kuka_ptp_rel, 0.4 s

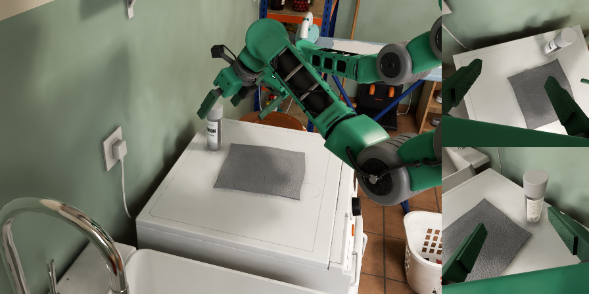R joints 44 -19 57 42 94 -108 106, 449 -376 143, 54 67 -51, 82 -57 11, 100. L joints -41 -3 35 80 142 97 -19, 473 -132 253, 49 -24 -84, -48 -87 -3, 104. Torso joints 493. Camera 191 810 747, 24 -81 -53, -96 -29 2

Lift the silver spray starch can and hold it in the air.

R: PTP_REL {A1 0.59, A2 13.27, A3 -13.08, A4 -11.97, A5 8.95, A6 5.27, A7 -8.61}
R: GRIP(88.0)
L: PTP_REL {A1 -6.93, A2 14.70, A3 -6.34, A4 -13.04, A5 -2.10, A6 -10.48, A7 14.37}
L: GRIP(76.0)
